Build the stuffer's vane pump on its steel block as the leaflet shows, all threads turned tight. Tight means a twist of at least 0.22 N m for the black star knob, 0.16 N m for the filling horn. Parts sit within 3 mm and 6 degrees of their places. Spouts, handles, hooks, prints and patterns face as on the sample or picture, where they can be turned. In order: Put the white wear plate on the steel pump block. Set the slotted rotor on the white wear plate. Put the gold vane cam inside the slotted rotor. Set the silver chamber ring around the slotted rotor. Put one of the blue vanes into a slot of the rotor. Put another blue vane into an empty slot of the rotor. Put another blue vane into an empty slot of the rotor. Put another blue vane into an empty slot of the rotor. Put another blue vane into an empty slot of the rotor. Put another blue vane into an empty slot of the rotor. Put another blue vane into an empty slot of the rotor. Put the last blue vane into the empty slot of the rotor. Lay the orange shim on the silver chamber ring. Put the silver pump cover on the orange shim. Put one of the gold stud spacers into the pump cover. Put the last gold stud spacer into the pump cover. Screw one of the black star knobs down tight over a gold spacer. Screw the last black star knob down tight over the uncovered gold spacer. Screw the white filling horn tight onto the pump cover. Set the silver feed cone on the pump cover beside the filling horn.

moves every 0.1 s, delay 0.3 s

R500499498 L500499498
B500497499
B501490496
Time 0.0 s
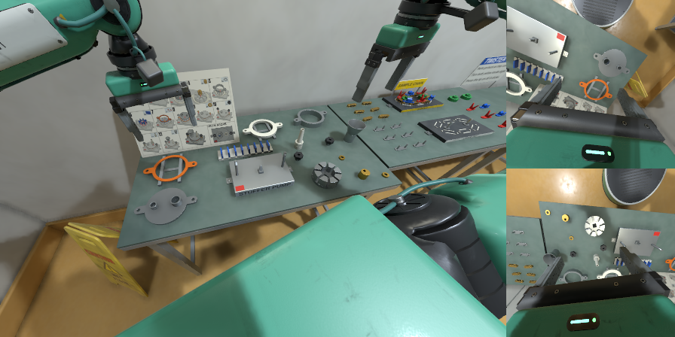C550 R575549352500600500413500452110e644518293 L452561330500600500413500451110e381527274

B502479491
B503468486
B504459483
B505450480
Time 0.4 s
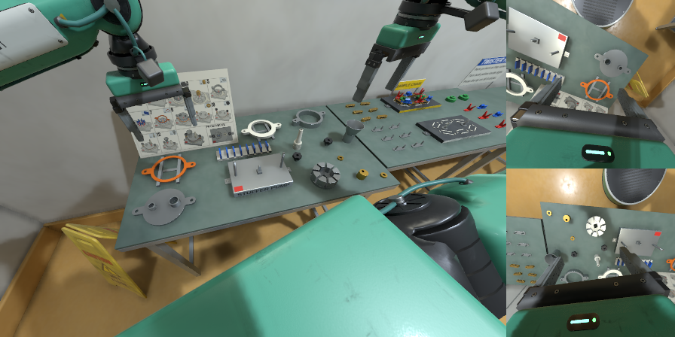C550 R575549352501600500413501452110e644519293 L453561330500600500413500451110e381527273

B505443476
L500499499 B505438474
B505434472
B506432471
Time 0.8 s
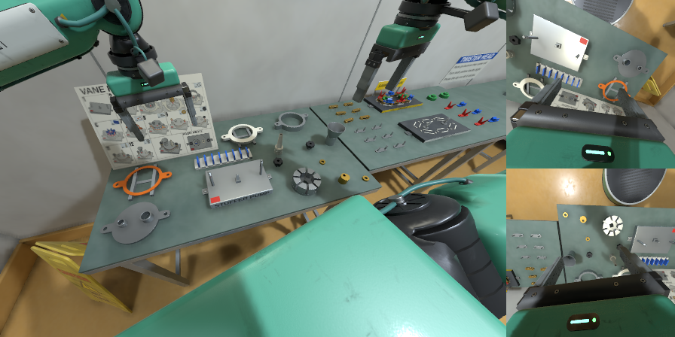C550 R575549352501600500413500452110e641519292 L453561330500600500413500451110e379527271

B506431470
B506433471
R498498498 B505435473
B505441475
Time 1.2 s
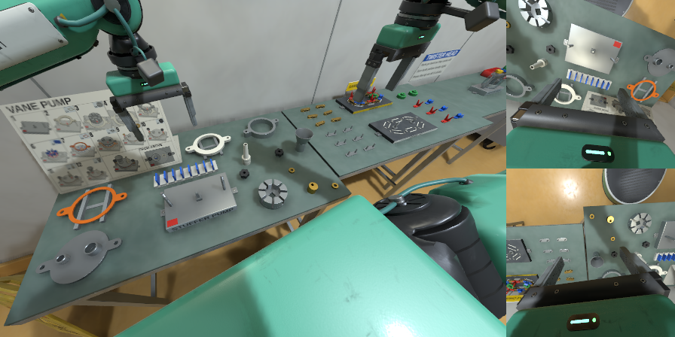C550 R575549352500600500413500452110e640519292 L452561330500600500413500451110e378527270

B505447478
B504455481
B503464485
B502475489
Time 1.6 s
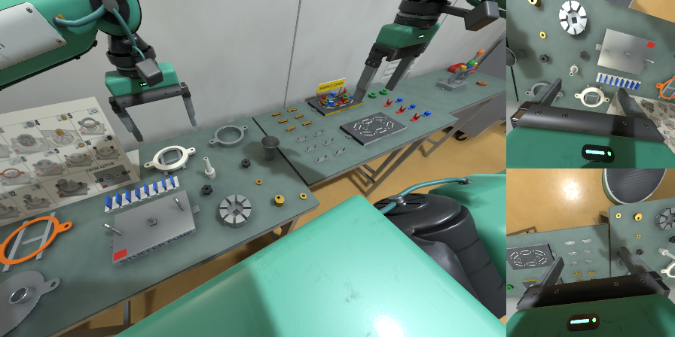C550 R575549351500600500413500452110e640518292 L452561330500600500413500451110e378527270

B502486493
hold
hold
hold
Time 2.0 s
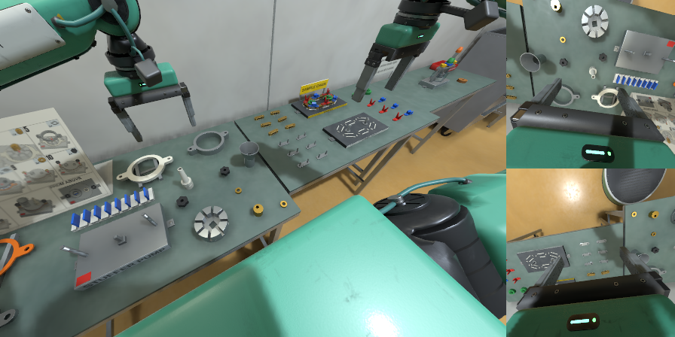C550 R574549351500600499413500451110e641518292 L452561329499600500413499451110e379527272

hold
hold
L496504500500496500460
L488511501500490500460
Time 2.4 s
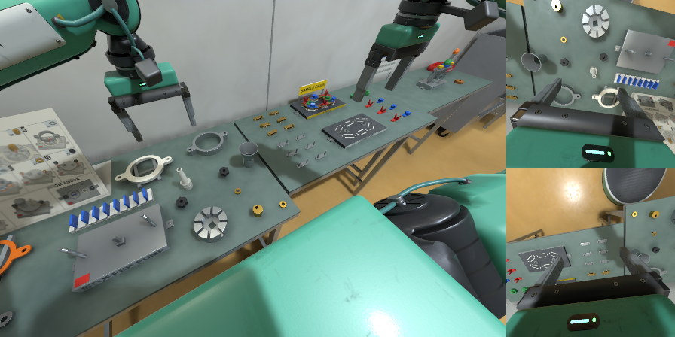C550 R575549351501600500413500451110e644518293 L452561330500600500413500451110e381527273

L479520503500483500460
L474527505500478500460
L471531506500474500473
L471532506500473500500
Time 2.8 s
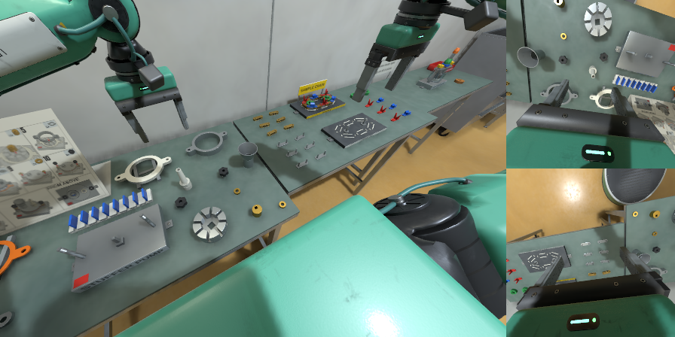C550 R575549352500600500413500451110e643518293 L449564330500600500418500443072e379528273

L471531506501474500500
L470531506501473500500
L471531505500474500500
L470531506500474500500e490512491
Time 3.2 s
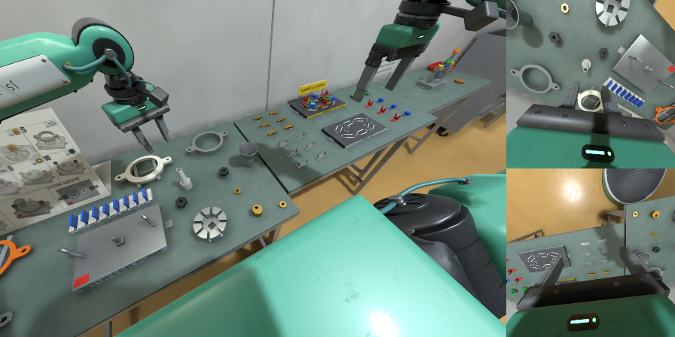C550 R575549352500600500413500452110e644518293 L438577334500600499444500417042e374534269

L471531506500474500500
L470531506501473501500
L471531506500473501500
L471531506500474500500
